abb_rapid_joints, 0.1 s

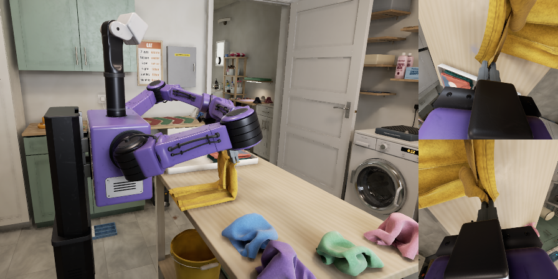R joints 112 33 84 112 -56 -103 20, 475 -62 1012, 30 0 -95, 95 0 30, 3. L joints 121 36 74 113 -55 -94 13, 482 84 1013, 30 1 -95, -95 1 -30, 6. Torso joints 699. Base. Camera -55 -996 1357, 40 88 -24, 91 -41 2
T_ROB_R: MoveAbsJ [112.2,33.4,83.5,111.9,-56.1,-102.6,20.3], vmax, fine, tool0;
T_ROB_R: g_MoveTo 3.2;
T_ROB_L: MoveAbsJ [121.1,35.5,74.0,112.6,-54.5,-94.4,12.7], vmax, fine, tool0;
T_ROB_L: g_MoveTo 6.4;
Set_torso [698.9];
Set_base [0.0,0.0,0.0];

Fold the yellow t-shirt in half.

T_ROB_R: MoveAbsJ [111.5,32.6,83.5,109.0,-56.8,-102.4,18.1], vmax, fine, tool0;
T_ROB_R: g_MoveTo 0.6;
T_ROB_L: MoveAbsJ [119.3,34.8,75.0,109.5,-55.1,-95.1,11.1], vmax, fine, tool0;
T_ROB_L: g_MoveTo 7.6;
Set_base [-10.0,0.0,0.0];
